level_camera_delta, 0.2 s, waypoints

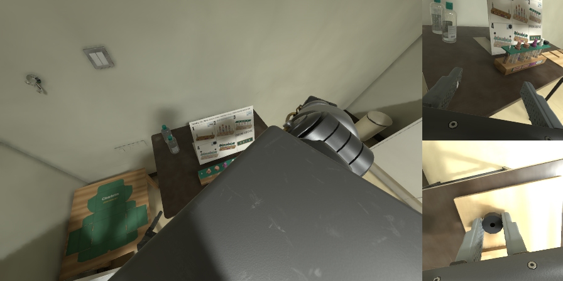R 489 838 518, 0 100 0, 37 0 -93, 26. L -188 716 86, 29 22 93, 95 0 -30, 83. Base. Head -44 54. Camera 864, 0 81 58, 100 0 0

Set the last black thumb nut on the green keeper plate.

R499489500500496500491 L500500500 B500500500 E501500
